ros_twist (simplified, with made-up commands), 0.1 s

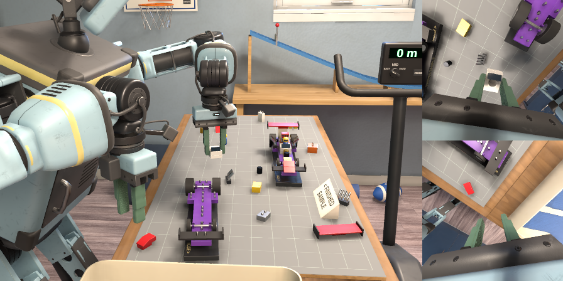R 333 -283 143, 0 -1 -100, 85 -53 0, 38. L 391 157 100, 0 1 -100, -91 -41 0, 31. Base. Camera 632 -934 528, -21 92 -34, 98 22 -1

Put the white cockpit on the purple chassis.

right_twist: {linear: {x: 0.000, y: 0.000, z: 0.000}, angular: {x: 0.00, y: 0.00, z: 0.00}}
right_gripper: {position: 0.038}
left_twist: {linear: {x: 0.024, y: -0.279, z: 0.015}, angular: {x: -0.01, y: 0.00, z: -0.31}}
left_gripper: {position: 0.021}
cmd_vel: {linear: {x: 0.000, y: 0.000}, angular: {z: 0.00}}
